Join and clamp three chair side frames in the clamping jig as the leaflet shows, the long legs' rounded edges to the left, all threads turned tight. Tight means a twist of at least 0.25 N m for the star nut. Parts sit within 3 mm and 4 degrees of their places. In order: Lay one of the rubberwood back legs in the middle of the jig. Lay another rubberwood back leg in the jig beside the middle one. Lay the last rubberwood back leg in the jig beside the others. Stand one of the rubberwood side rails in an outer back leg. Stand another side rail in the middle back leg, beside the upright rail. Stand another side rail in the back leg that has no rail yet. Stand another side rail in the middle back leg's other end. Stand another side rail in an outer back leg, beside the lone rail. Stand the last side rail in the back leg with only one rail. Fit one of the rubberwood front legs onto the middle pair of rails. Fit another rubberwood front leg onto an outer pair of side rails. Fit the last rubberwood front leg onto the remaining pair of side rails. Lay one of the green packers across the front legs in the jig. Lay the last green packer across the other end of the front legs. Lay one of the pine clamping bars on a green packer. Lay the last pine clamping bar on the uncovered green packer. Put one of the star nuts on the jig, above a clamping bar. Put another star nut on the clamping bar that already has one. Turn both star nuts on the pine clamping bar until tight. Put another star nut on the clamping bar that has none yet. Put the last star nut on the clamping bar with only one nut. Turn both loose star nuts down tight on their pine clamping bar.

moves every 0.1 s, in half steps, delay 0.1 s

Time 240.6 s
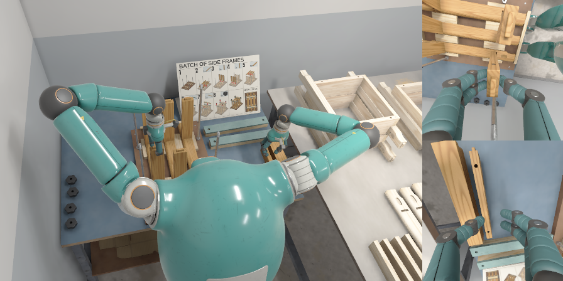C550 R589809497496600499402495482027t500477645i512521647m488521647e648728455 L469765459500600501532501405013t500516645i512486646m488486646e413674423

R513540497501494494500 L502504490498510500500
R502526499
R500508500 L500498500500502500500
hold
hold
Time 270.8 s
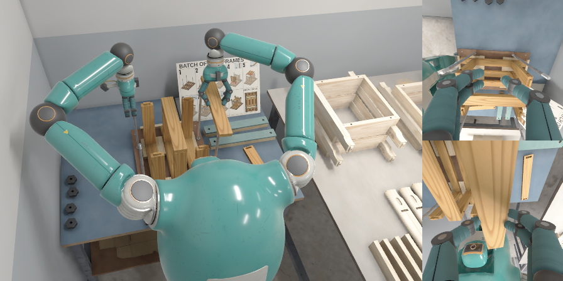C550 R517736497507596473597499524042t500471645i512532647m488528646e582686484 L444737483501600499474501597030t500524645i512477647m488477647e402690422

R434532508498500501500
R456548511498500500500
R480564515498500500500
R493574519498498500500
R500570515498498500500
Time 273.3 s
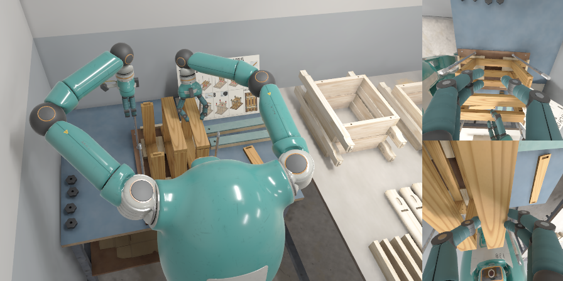C550 R501763502518592466597490524042t500471645i512532647m488528646e557704487 L444737483501600499474501597030t500524645i512477647m488477647e402690422

hold
R500502500
R500506500
R500506500
R500506500t500517495i500483496m500488497
Rt500506499i500494499m500496499
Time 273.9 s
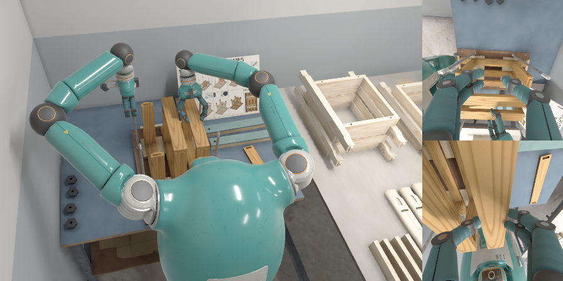C550 R501764502518592466597490524042t500471645i512532647m488528646e557704487 L444737483501600499474501597030t500524645i512477647m488477647e402690422

R500502500t500499500i500501500m500501500
Rt500498500i500502500m500502500
R500496500t500497500i500503500m500504500
R500474500t500496500i500504500m500505500e497480495
R502450500t500494500i500504500m500507501
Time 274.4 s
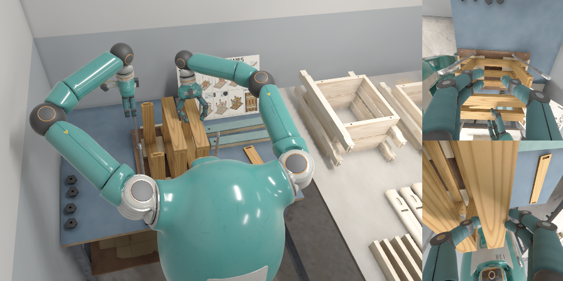C550 R501764502518592466597490524046t500469645i512535647m488529646e557704487 L444737483501600499474501597030t500524645i512477647m488477647e402690422

R511450499502498500500i500501500
R523466498504496501500t500496500m500504500
R550476496507494504500m500502500
R578484495511492507500
R597494492512490509500
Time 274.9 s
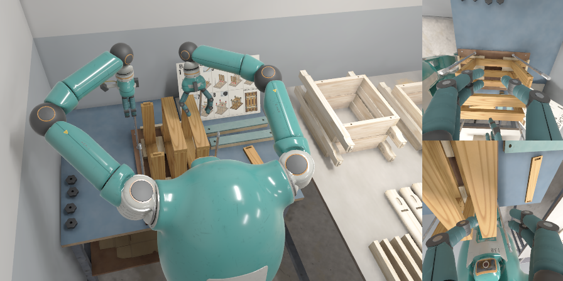C550 R507753501518594469596490526057t500463645i512537647m488536646e564697487 L444737483501600499474501597030t500524645i512477647m488477647e402690422

R604504487512490509500e628480493
R604522487510490509500e621490487
R600538488509490506500
R593552491507494506500
R591558492507496506500
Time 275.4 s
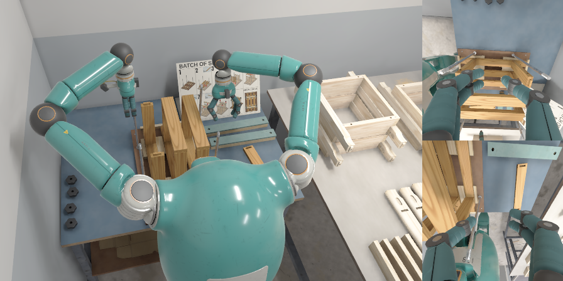C550 R534757499512597481594495534058t500462645i512537647m488536647e597693485 L444737483501600499474501597030t500524645i512477647m488477647e402690422

R590560494507498504500
R589560498507502504500
R589562500507504504500
R586564501505506503500e572518459
R586566503505506503500e567518457
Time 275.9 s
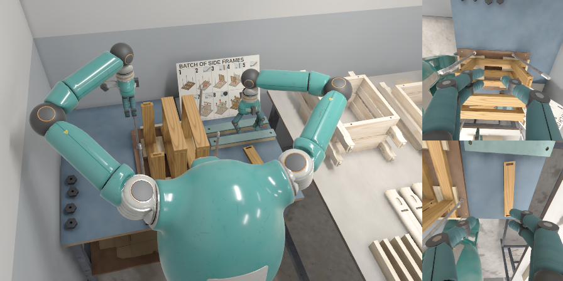C550 R558773498508599488594497534058t500462645i512537647m488536647e621700477 L444737483501600499474501597030t500524645i512477647m488477647e402690422

R581570504507504504500e560520458
R579574506507504504500
R577572507507506504500
R577576505505506503500
R575578505505506503500
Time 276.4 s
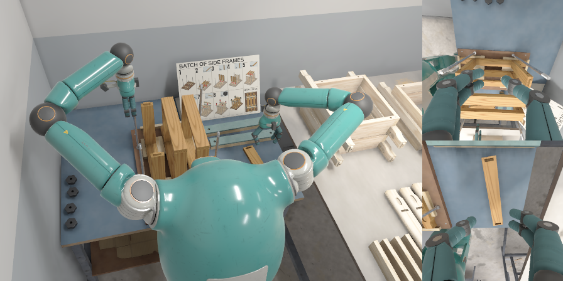C550 R580792499504600494596498529058t500462645i512537647m488536647e637705466 L444737483501600499474501597030t500524645i512477647m488477647e402690422

R573578506507504504500
R573576506507504504500
R567572505506504501500
R557566504504504501500
R536558505504504501500
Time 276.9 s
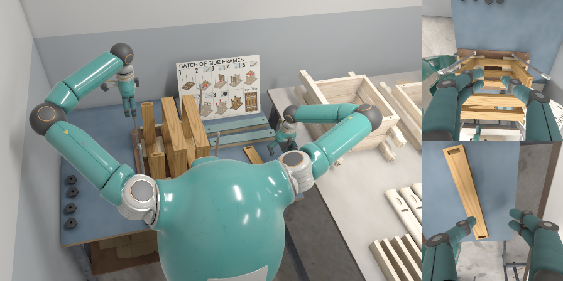C550 R601815500501600499597500525058t500462645i512537647m488536647e644713458 L444737483501600499474501597030t500524645i512477647m488477647e402690422

R516548502e493514513
R504528499
hold
R500500500
hold
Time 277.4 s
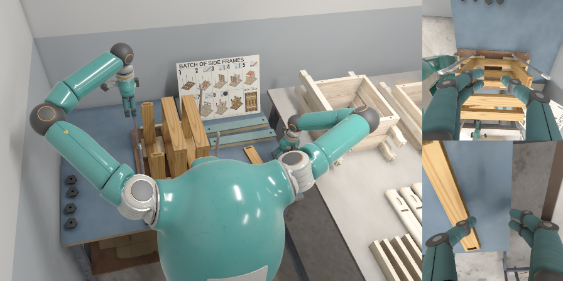C550 R605823500500600500597500524058t500462645i512537647m488536647e643715460 L444737483501600499474501597030t500524645i512477647m488477647e402690422

R496498499
R474488496501498496500
R447476491500496492500
R427476486500488494500
R420482484500480500500
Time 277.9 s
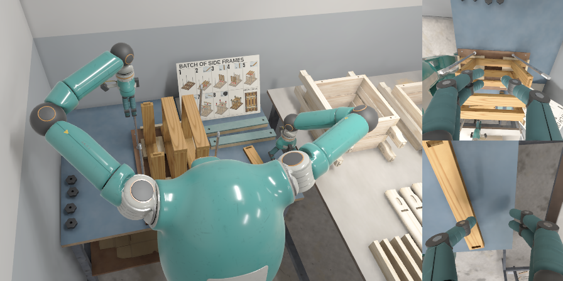C550 R600821499503600500597497525058t500462645i512537647m488536647e642714462 L444737483501600499474501597030t500524645i512477647m488477647e402690422

R430492484499482506500
R446502486499486506500
R467520492499492504500
R484532496
R496524499
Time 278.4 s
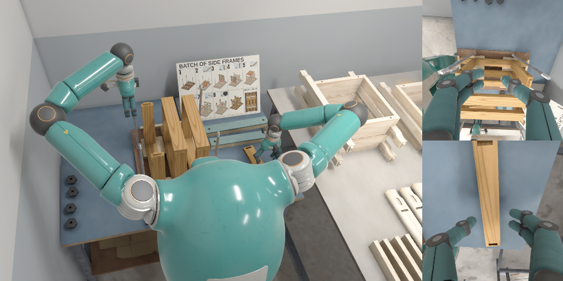C550 R583820496501600500592499538058t500462645i512537647m488536647e636717468 L444737483501600499474501597030t500524645i512477647m488477647e402690422

R498508500
hold
hold
R500520500500498502500
R498540501e486518513
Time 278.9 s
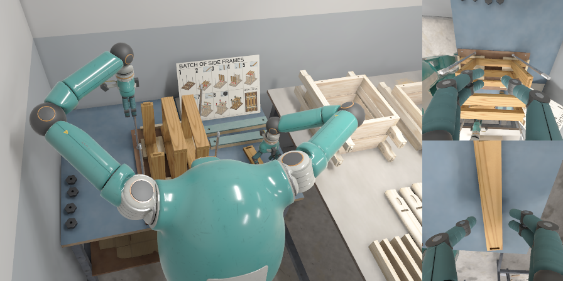C550 R582824496500600500592500538058t500462645i512537647m488536647e635720470 L444737483501600499474501597030t500524645i512477647m488477647e402690422

R498548501
R500544502
R500542500
R500536500t500504500i500496500m500496500
R500524500t500505500i500495500m500495500
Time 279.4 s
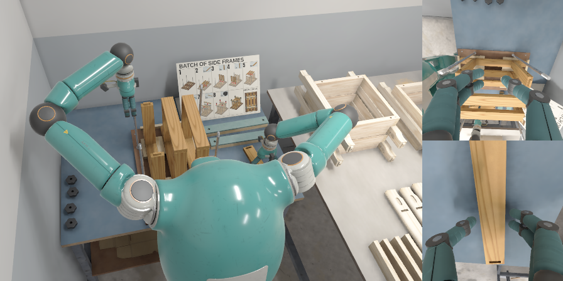C550 R582835496500600500592500539058t500462645i512537647m488536647e632725473 L444737483501600499474501597030t500524645i512477647m488477647e402690422

Ri500495500m500495500
R500502500t500505500i500495500m500495500
R500502500t500499500i500495500m500495500
Rt500499500i500495500m500499500
Rt500505499i500496499m500497499
Rt500516497i500491498m500491498
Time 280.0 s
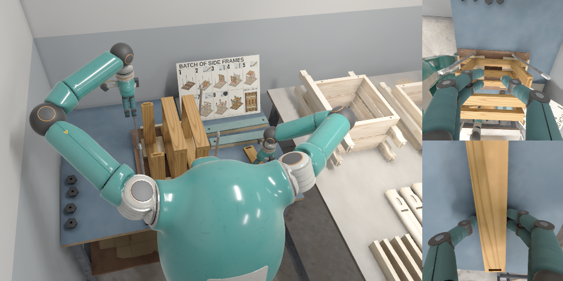C550 R582838496500600500592500539047t500466645i512530647m488530646e632727473 L444737483501600499474501597030t500524645i512477647m488477647e402690422

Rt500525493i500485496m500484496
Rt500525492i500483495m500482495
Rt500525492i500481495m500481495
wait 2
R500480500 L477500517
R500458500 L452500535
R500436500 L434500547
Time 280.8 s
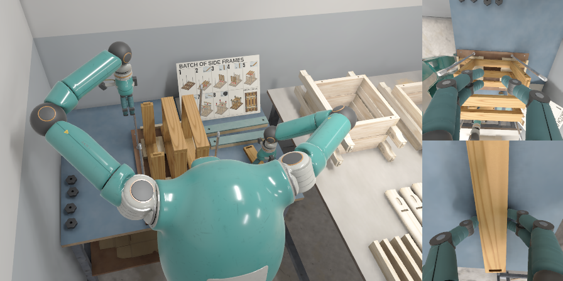C550 R582835496500600500592500539044t500469645i512530647m488530646e632727473 L441737486501600499474501597030t500524645i512477647m488477647e402690422

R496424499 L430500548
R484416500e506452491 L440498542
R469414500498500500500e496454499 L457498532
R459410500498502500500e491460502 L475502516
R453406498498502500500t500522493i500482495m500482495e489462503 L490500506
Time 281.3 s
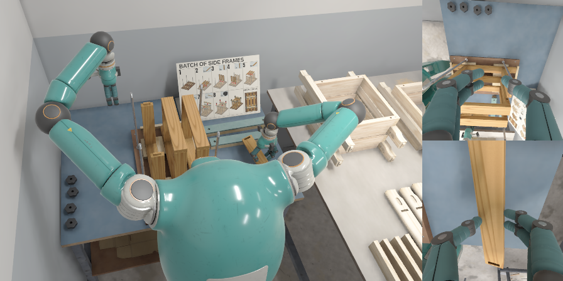C550 R576811496500600500592500539011t500488639i512516643m488516643e634713470 L425736496501600499474501597030t500524645i512477647m488477647e403693427

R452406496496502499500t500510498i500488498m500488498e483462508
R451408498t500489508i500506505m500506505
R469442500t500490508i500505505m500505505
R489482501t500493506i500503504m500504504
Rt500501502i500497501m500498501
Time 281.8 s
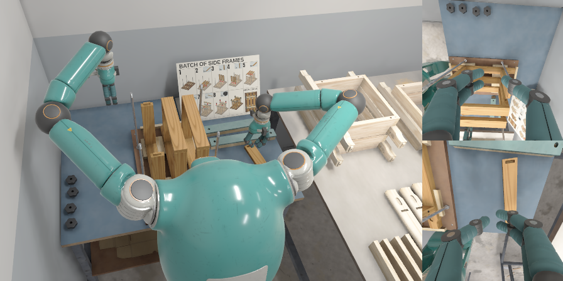C550 R567793496500600498593501538012t500485645i512514646m488515646e631706471 L425737497501600500474501597030t500524645i512477647m488477647e403693427

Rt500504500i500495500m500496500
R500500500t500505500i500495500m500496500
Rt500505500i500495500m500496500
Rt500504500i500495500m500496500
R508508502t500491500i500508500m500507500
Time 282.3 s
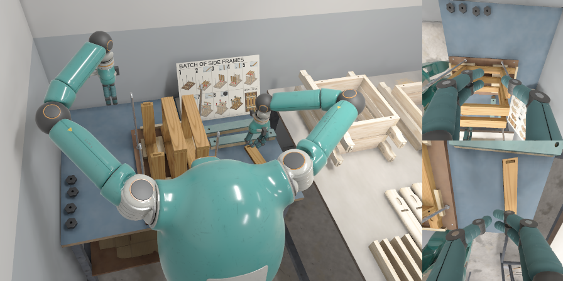C550 R567794496500600498593501538001t500491645i512508647m488510646e631706471 L425737497501600500474501597030t500524645i512477647m488477647e403693427

R526530504500498500500t500482500i500518500m500517500
R545554509500496500500t500475500i500522500m500524500
R557572512500494500500t500478500i500522500m500522500
R559580513502494500500t500486500i500516500
R555582512502496500500
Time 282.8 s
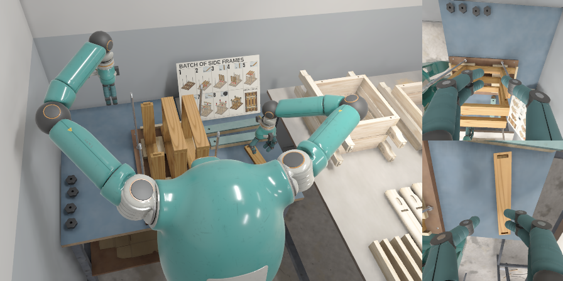C550 R577806498500600498591501541048t500466646i512530647m488532647e634710469 L425737497501600500474501597030t500524645i512477647m488477647e403693427

R543576509502496499500m500503500
R524562504
R508544502e491516510
R502522500
R500506502
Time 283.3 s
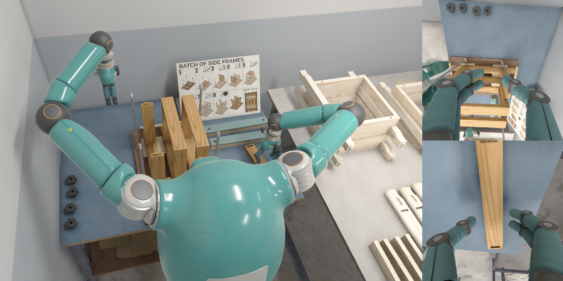C550 R585823499501600499590500543058t500462646i512537647m488537646e635718470 L425736497501600500474500597030t500524645i512477647m488477647e403693427

hold
hold
R502520499
R502542499
R502550500
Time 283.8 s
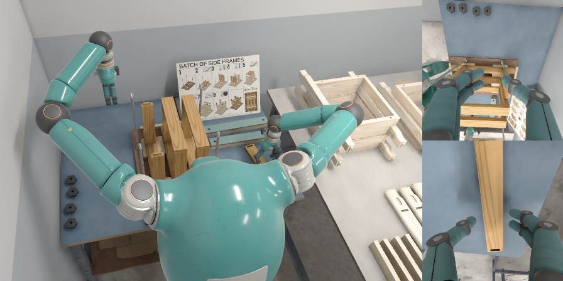C550 R585826499501600499590499543058t500462646i512537647m488537646e635719470 L425737496501600500474501597030t500524645i512477647m488477647e403693427

R500546502502500500500
R500542500
R500536500t500504500i500496500m500496500
R500524500t500505500i500495500m500495500
Rt500505500i500495500
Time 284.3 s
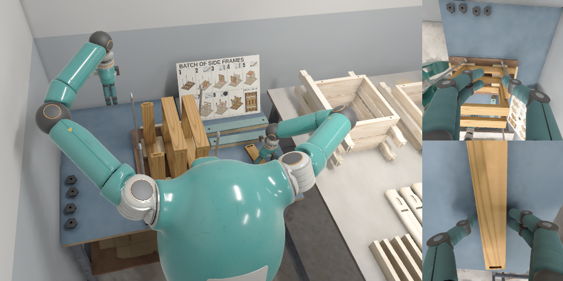C550 R585838499501600500590499543053t500465646i512534647m488534646e632727473 L425737497501600500474501597030t500524645i512477647m488477647e403693427

R500502500t500505500i500495500m500495500
R500502500t500505500i500495500m500495500
Rt500500499i500495500m500499500
Rt500509498i500494499m500494499
Rt500518495i500487497m500487497
Rt500526492i500482495m500482495
R500498500i500482495
R500480500t500525492i500481495m500481495 L500500500
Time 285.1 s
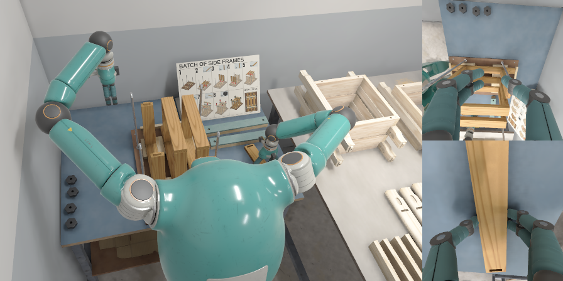C550 R585838499501600500590499543044t500469645i512530647m488530646e632727473 L425737497501600500474501597030t500524645i512477647m488477647e403693427

R500456500
R500436500e514456487
R498424500e514452487
R484416500e509454488
R468414496498502501500 L500502500500500500500
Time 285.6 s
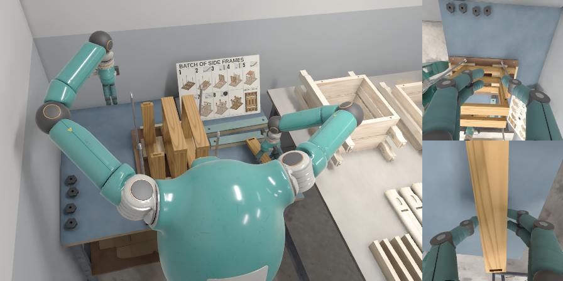C550 R584821499501600500590499543044t500469645i512530647m488530646e635717470 L425737497501600499474501597030t500524645i512477647m488477647e403693427

R457406497498504501500
R452406494
R450402495498504501500
R447402497
R448404495498504501500e479460509
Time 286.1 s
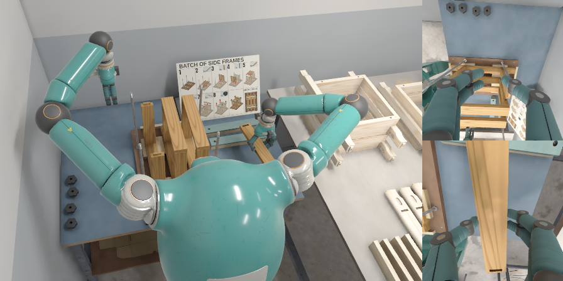C550 R570795498499600499592501540044t500469645i512530647m488530646e634707469 L425737497501600500474500597030t500524645i512477647m488477647e403693427

R448406495498504501500
R445406496498504501500
R443406496498504501500
R444408494496504501500
R442408493496504501500
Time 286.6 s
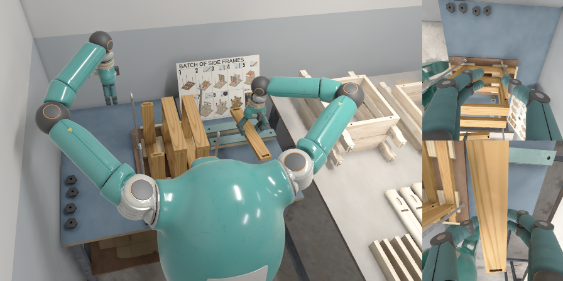C550 R557772497498600497593503536044t500469645i512530647m488530646e628700472 L425736497501600500474500597030t500524645i512477647m488477647e403693427

R438408492498504501500e455460515
R436412492497504503500e451458514
R432416493497504503500
R426422491498506501500
R418430489498506501500
